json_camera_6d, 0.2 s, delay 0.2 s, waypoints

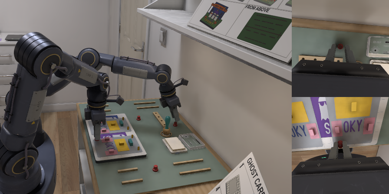R -189 149 1093, -6 92 38, 30 38 -87, 13. L 135 91 1288, 28 84 47, 30 39 -87, 26. Base. Camera 626, 7 -92 -39
{"right": {"position": [-0.189, 0.149, 1.093], "rotation": [0.951, -0.061, 0.304, 0.303, 0.381, -0.873], "gripper": 0.013}, "left": {"position": [0.135, 0.091, 1.288], "rotation": [0.910, -0.389, 0.146, 0.304, 0.386, -0.871], "gripper": 0.026}, "base": [0.000, 0.000, 0.000]}

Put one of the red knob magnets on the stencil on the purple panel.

{"right": {"position": [-0.189, 0.151, 1.095], "rotation": [0.950, -0.059, 0.305, 0.303, 0.390, -0.869], "gripper": 0.009}, "left": {"position": [0.136, 0.092, 1.287], "rotation": [0.907, -0.397, 0.142, 0.304, 0.385, -0.871], "gripper": 0.026}, "base": [0.000, 0.001, 0.001]}
